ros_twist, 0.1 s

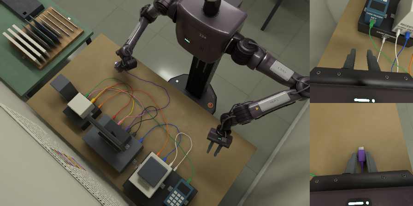R 335 -421 16, -1 -64 -77, -100 1 0, 21. L 471 392 222, 63 16 -76, 25 -97 0, 27. Base. Camera 807 321 1475, -27 -24 -93, -64 77 -1

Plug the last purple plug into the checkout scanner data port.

right_twist: {linear: {x: 0.003, y: -0.005, z: 0.001}, angular: {x: 0.00, y: 0.00, z: 0.00}}
right_gripper: {position: 0.000}
left_twist: {linear: {x: 0.000, y: 0.000, z: 0.000}, angular: {x: 0.00, y: 0.00, z: 0.00}}
left_gripper: {position: 0.027}
cmd_vel: {linear: {x: 0.000, y: 0.000}, angular: {z: 0.00}}
